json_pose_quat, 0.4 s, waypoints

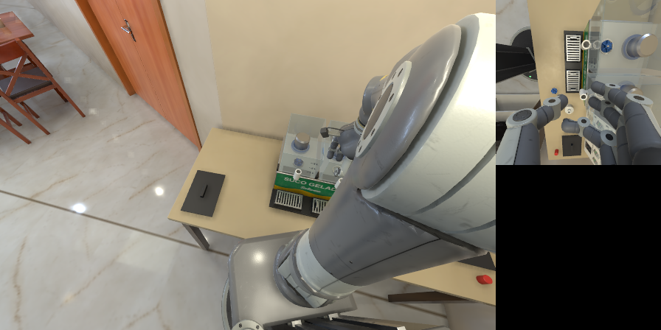R 348 -211 368, 6 -3 -100, 91 -42 7, 37, tips 0 -31 176, 30 31 178, 0 29 178, -30 -16 152. Base. Camera 11 146 921, 56 -8 -82, -15 -99 0
{"arm": {"position": [0.348, -0.211, 0.368], "rotation": [0.028, 0.841, 0.540, 0.019], "gripper": 0.037, "thumb": [0.000, -0.031, 0.176], "index": [0.030, 0.031, 0.178], "middle": [0.000, 0.029, 0.178], "ring": [-0.030, -0.016, 0.152]}, "base": [0.000, 0.000, 0.000]}

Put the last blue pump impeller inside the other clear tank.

{"arm": {"position": [0.290, -0.237, 0.324], "rotation": [0.020, 0.692, 0.722, 0.019], "thumb": [0.000, -0.032, 0.176]}}
